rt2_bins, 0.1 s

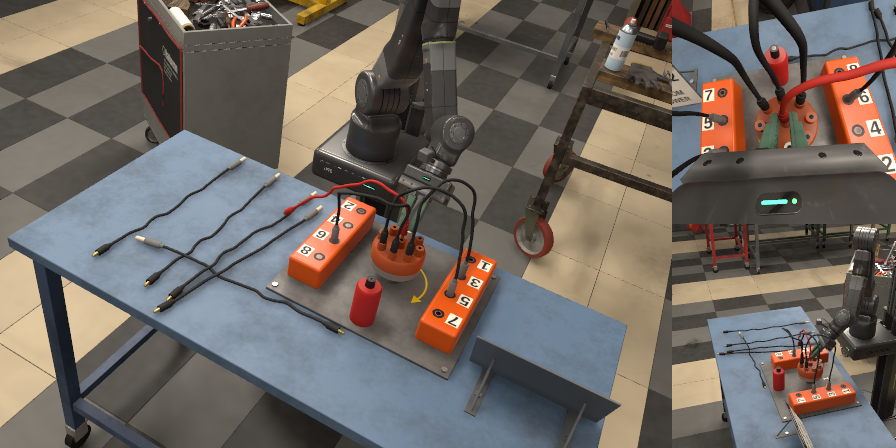R 454 258 165, 63 -5 -77, -10 -100 -1, 14. Base. Camera 1569 529 1028, -73 -29 -62, -46 88 14

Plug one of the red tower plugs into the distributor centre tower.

0 128 128 125 128 128 128 255 128 128 128
